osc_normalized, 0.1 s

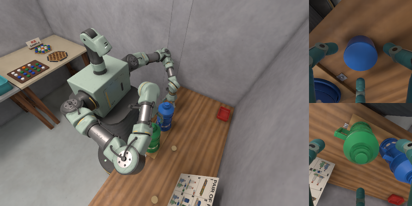R 330 -24 349, 0 0 -100, 9 100 0, 127, tips 0 -72 147, 62 35 147, -62 36 147. L 323 374 54, 0 0 -100, 17 99 0, 84, tips 0 50 146, 43 -25 147, -43 -25 146. Base. Camera 533 -390 1025, -27 57 -78, 88 48 4

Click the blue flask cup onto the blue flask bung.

[0.000, 0.000, 0.000, 0.000, 0.000, 0.000, -0.79, 0.000, 0.000, 0.000, 0.000, 0.000, 0.000, 0.000, 0.000, 0.000, 0.003, 0.000, -0.015, 0.000, 0.000, 0.000, -0.19, 0.000, 0.000, 0.000, 0.000, 0.000, 0.000, 0.000, 0.000, 0.000, 0.000, 0.000, 0.000]
